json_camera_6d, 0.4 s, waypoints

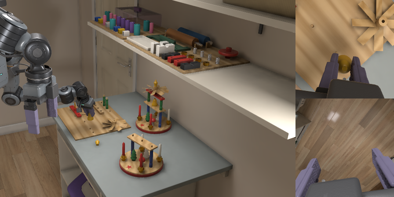R -294 62 962, -4 91 41, -23 39 -89, 94. L -340 89 2018, 17 67 72, 93 15 -35, 24. Base. Camera 1043, 4 -91 -41
{"right": {"position": [-0.294, 0.062, 0.962], "rotation": [0.974, 0.126, -0.191, -0.225, 0.389, -0.893], "gripper": 0.094}, "left": {"position": [-0.340, 0.089, 2.018], "rotation": [0.340, -0.725, 0.599, 0.925, 0.145, -0.350], "gripper": 0.024}, "base": [0.000, 0.000, 0.000]}

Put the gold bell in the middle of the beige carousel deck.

{"right": {"position": [-0.294, 0.062, 0.962], "rotation": [0.974, 0.126, -0.191, -0.225, 0.390, -0.893], "gripper": 0.094}, "left": {"position": [-0.244, 0.100, 1.918], "rotation": [0.681, -0.613, 0.402, 0.664, 0.284, -0.692], "gripper": 0.019}, "base": [0.000, 0.000, 0.000]}
